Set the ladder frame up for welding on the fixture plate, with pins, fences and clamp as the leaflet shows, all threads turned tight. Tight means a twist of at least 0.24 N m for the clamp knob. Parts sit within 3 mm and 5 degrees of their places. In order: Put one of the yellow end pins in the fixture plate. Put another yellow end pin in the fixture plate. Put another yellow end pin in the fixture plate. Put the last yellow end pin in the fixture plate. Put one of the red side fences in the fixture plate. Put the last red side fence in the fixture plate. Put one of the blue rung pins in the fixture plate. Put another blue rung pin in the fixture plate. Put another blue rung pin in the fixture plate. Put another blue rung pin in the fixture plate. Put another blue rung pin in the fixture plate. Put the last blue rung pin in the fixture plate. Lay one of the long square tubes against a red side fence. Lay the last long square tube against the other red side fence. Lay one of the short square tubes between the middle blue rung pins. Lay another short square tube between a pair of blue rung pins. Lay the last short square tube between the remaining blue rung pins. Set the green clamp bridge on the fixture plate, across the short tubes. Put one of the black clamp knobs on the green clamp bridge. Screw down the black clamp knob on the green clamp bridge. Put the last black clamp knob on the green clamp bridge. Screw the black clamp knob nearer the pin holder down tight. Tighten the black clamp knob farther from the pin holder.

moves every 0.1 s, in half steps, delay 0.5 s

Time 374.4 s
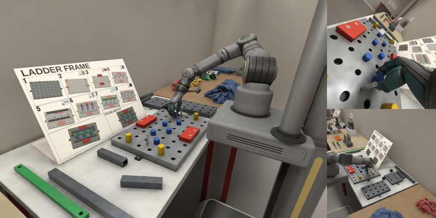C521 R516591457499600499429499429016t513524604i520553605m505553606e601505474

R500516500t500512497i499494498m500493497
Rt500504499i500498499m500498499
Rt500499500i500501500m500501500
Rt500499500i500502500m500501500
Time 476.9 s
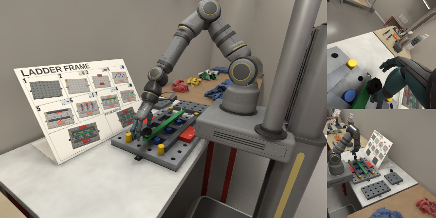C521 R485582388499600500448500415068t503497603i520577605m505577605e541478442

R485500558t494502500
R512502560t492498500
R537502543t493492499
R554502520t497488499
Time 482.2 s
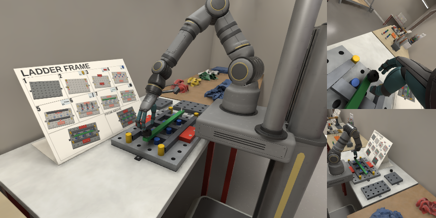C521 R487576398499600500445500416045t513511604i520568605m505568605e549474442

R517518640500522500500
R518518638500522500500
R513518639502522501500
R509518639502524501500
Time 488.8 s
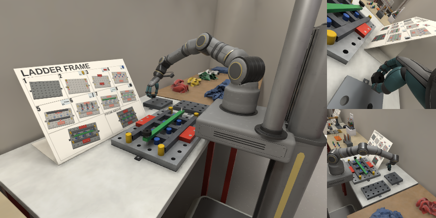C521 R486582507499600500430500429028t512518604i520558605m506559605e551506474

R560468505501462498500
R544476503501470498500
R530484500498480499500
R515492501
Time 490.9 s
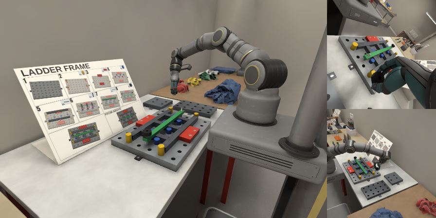C521 R518570484500600500474500403028t513518604i520558606m506559605e566500451

hold
Rt503520495
hold
hold
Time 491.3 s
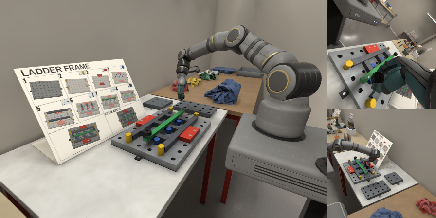C521 R525569463500600500474500403028t513518604i520558606m506559605e573500430

R501510498
R500522500
R498532499
R498532499
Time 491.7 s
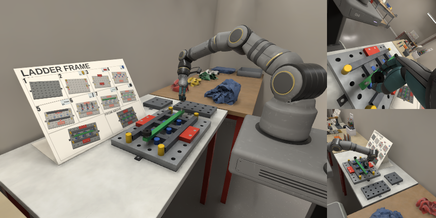C521 R526570461500600500474500403028t513518604i520558606m506559605e574500427

R499524497
hold
hold
hold
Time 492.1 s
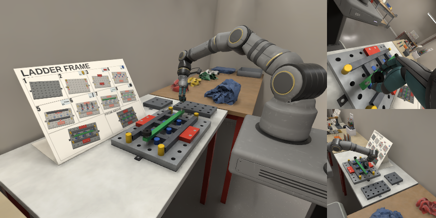C521 R526571461500600500474500403028t514518604i520558606m505559605e574501427

hold
R500504500
R498508499
R498516499
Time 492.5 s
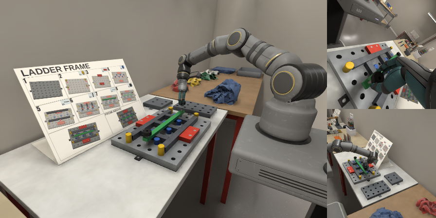C521 R525576460500600500474500403028t514518604i520558606m505559605e574503428

R498518499
R500518500
R500512500
hold
R500502500
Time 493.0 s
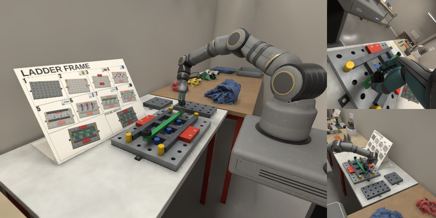C521 R525577460500600500474500403028t514518604i520558606m505559605e574503428

hold
hold
R500504500
R500508500
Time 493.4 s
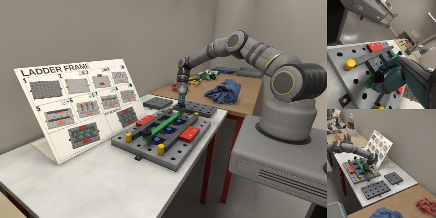C521 R525580460500600500474500403028t514518604i520558606m505559605e573505429

R500510500
R500510500500506500500
R500506500500544500500
R500502500500586500500
R500502500500620500500
R500502500500632500500t501520495
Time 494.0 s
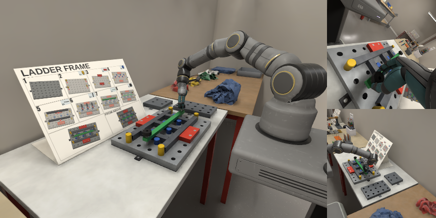C521 R525581460500600500474500403028t514518604i520558606m505559605e573505429

R500500500500636500500
R500500500500636500500
R500500500500634500500
R502502501500626500500t502516496i499493498m500494498
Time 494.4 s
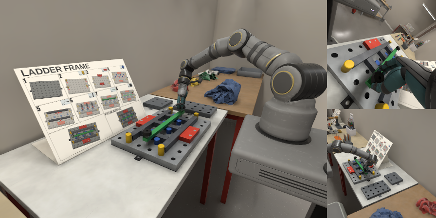C521 R525582460500600500455500411028t514518604i520558606m506559605e577502429

R503502499500590500500t501505499i500498499m500498499
Rt501500500i500501500m500501500
Rt501498500i500501500m500501500
Rt501497500i500501500m500501500
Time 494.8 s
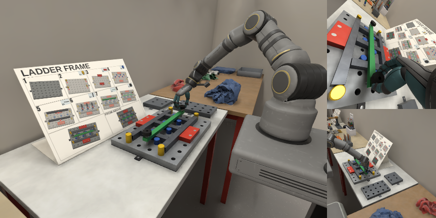C521 R525582460500600500405500470028t512517604i520557605m506558605e586487422

Rt501497500i500502500m500501500
R500500500501500498500t501495500i500507500m500505500
Rt501490500i500514500m500512500
Rt501487500i499516500m499516500
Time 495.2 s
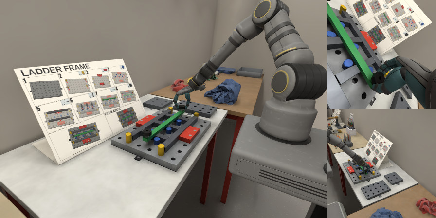C521 R525582460500600500404500528030t511517604i521559605m506560605e589479416

Rt500490500i499511500m500511500
hold
hold
R494500500
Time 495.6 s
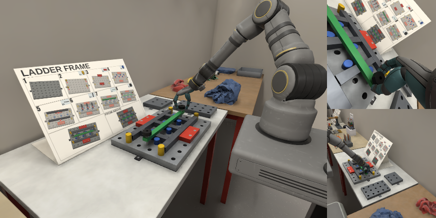C521 R525582460500600500404500529036t512514604i521562606m506563605e589479416

R469498493
R443496488
R428498493
R432498505
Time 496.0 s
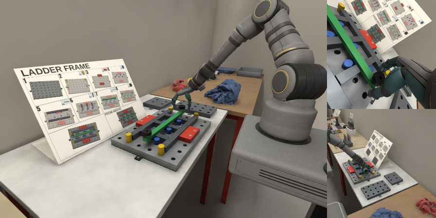C521 R525582460501600500404501529062t512502604i520577606m506577605e588479415

R449500528
R468500548t498506501
R500500558t495506501
R530500553t492505500
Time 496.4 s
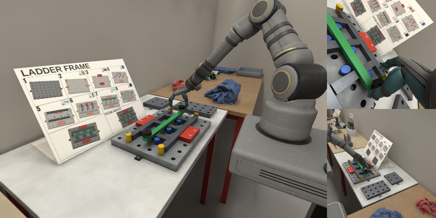C521 R520582459501600500404501529063t512501604i520577606m506577605e586479415

R551500529t491501499
R559502502t493497499
R548500475t496493499
R529500455t500491500
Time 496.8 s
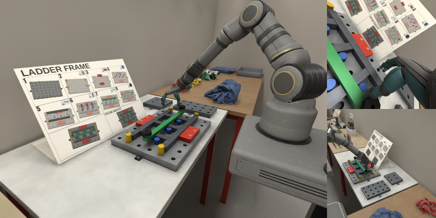C521 R511582463501600500404501529062t519502605i520577606m506577605e578482416

R500500449t502491500
R477500451t506493500
R455500471t509497500
R444500495t510502501
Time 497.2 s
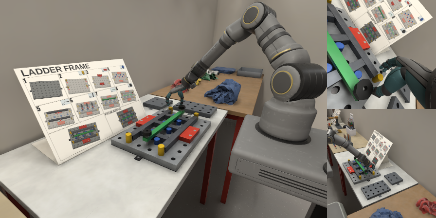C521 R518582467501600500404501529055t508510604i520577606m506577605e581483418

R448500526t507506501
R466500547t502507501
R499500555t498507501e484520513
R528500553t495506500e505512515
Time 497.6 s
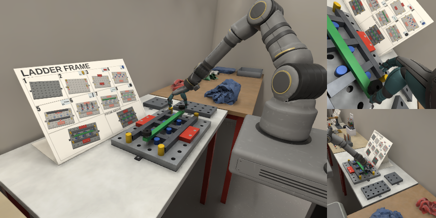C521 R519582460501600500404501529069t506496603i520577606m506577605e584480416

R550500531e526500510
R560502505t492497500e539490504
R551504476t491491500e541482494
R532504454t495486500e532480488
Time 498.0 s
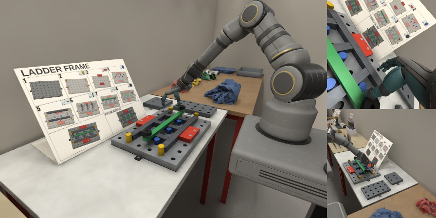C521 R511582463501600500404501529064t521500604i520577606m506577605e578482416

R501502445t500486499e516482487
R476500449t505489499e498488489
R455500471t509495500e477498494
R444500495t510500501e463510497
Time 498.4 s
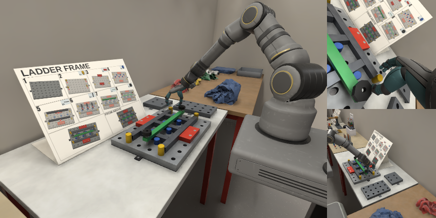C521 R518582468501600500404501529051t512513604i520577606m506577605e580483417

R450500526t508505501e458518504
R468500548t502508501e466524511
R499500555t498508501e488520515
R528500553t495507501e509514516
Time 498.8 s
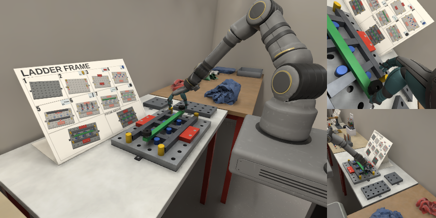C521 R519582460501600500404501529069t506495603i520577606m506577605e584480416

R552500532e528500510
R560502505t492497500e539490504
R551504476t490490499e540482495
R534504453t494485499e534480489
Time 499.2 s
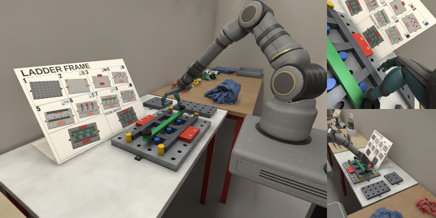C521 R511582463501600500404501529066t522499604i520577606m506577605e577482416

R503502446t499484499e517482487
R476500449t505488500e498488489
R455500471t508494500e477500494
R444500495t510499501e462510499
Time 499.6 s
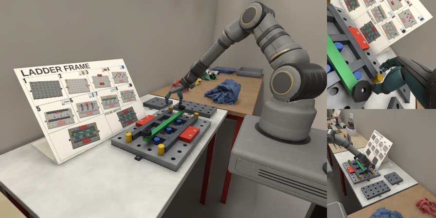C521 R518582468501600500404501529049t512515605i520577606m506577605e580483417

R451500525t508504501e459520506
R466500547t503508501e466524511
R498500557t498509501e486522514
R528500553t495508501e507514515
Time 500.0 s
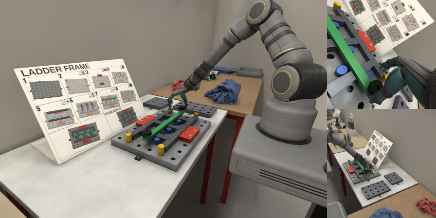C521 R519582460501600500404501529070t505495603i520577606m506577605e583480416

R552502532t491504500e530500511
R562502506e541490504
R551504476t490491499e542482496
R537504456t497495500i500499500m500497500e536478490
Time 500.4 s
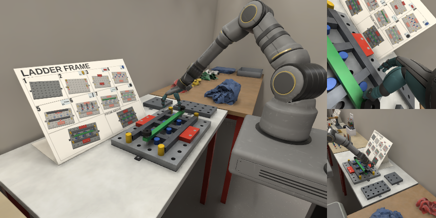C521 R511582463501600500404501529067t522497604i520577606m506577605e577482416

R532502454t503498500i500493499m500495500e534480489
R535500464i500491500e533482491
R527500478t509500501i500496500m500495500e525488494
R516500491t506501501m500498500e514494497
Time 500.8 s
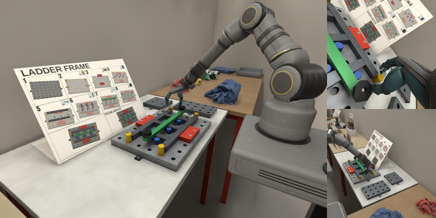C521 R518582468501600500404501529050t511514604i520577606m506577605e579483417

Rt502506500i500498500m500498500e504498499
Rt500502500i500498500m500498500
Rt500505500m500497500
Rt500498500
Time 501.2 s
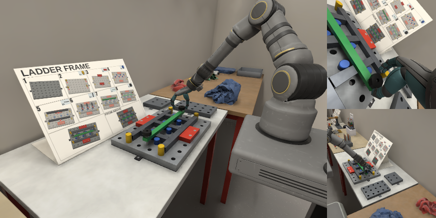C521 R524583461501600500404501529050t510509604i520570605m506573605e586480416

R500500500499498502500
R500500500501496503500t500502500i500497500m500497500
Rt500504500i500495500m500495500
Rm500495500
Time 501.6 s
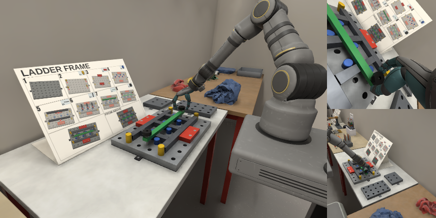C521 R525583460501600500404501529044t513512604i520569606m506570605e587479416

Rt500504500i500495500m500495500
Rt500504500i500494500m500495500
Ri500494500m500495500
Rt500504500i500494500m500495500
Rt500504499i500497499m500498499
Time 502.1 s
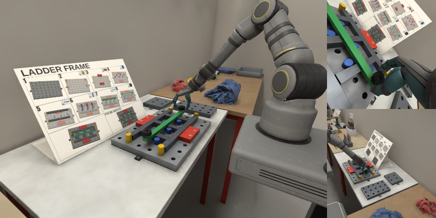C521 R525583460500600501404500527040t513513604i520566606m506566605e588479416

Rt501516496i499492497m499493497
Rt502526492i498487496m499488495
R500498500500506500500t503528490i498485496m499486495
R499498502500542500500t503528490i498485496
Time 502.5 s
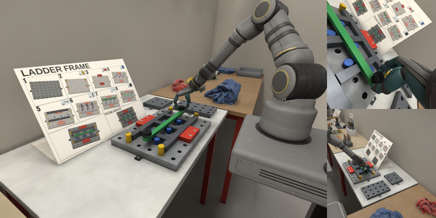C521 R525583460500600501404500527031t513517604i520560606m506561606e588480416

R499498502500586500500m500486495
R499498502500618500500i498485496
R502498501500626500500t503529490
R502498501500614500500
R502498501500596500500
R502498501500584500500
